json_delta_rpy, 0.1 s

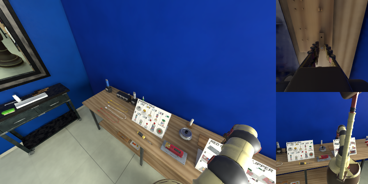R 360 -710 44, 0 1 -100, 70 -71 -1, 22. Base. Camera 63 166 1014, 80 -12 -59, -16 -99 0

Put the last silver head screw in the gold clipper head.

{"arm": {"position": {"x": 0.2, "y": 0.3, "z": 0.2}, "rotation": {"roll": 0.1, "pitch": 0.1, "yaw": 0.0}, "grip": 0.00}}
